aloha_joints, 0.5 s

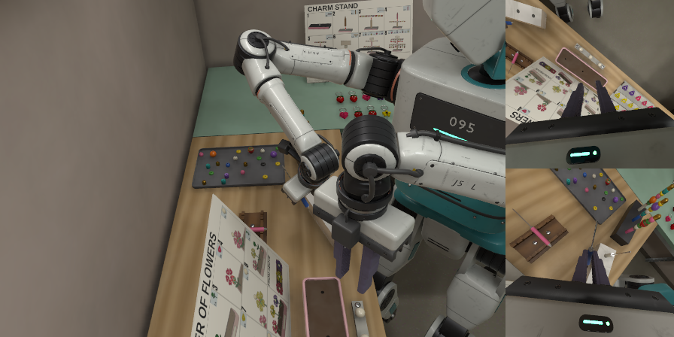R joints 114 42 -125 124 -75 96 -10, 289 -291 105, -28 -45 -85, -96 16 23, 11. L joints 112 4 -89 57 107 -105 55, 520 20 298, 0 0 -100, 0 100 0, 30. Torso joints 335. Base. Camera 859 210 864, -48 -58 -66, -71 70 -9
[1.957, 0.075, -1.548, 0.989, 1.870, -1.824, 0.958, 0.24, 1.998, 0.726, -2.183, 2.172, -1.312, 1.670, -0.171, 0.08, 0.335, 0.000, 0.000, 0.000]

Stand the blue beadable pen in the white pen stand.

[1.957, 0.076, -1.548, 0.990, 1.870, -1.823, 0.958, 0.24, 1.933, 0.422, -2.183, 2.088, -1.135, 1.750, 0.255, 0.00, 0.335, 0.000, 0.000, 0.000]
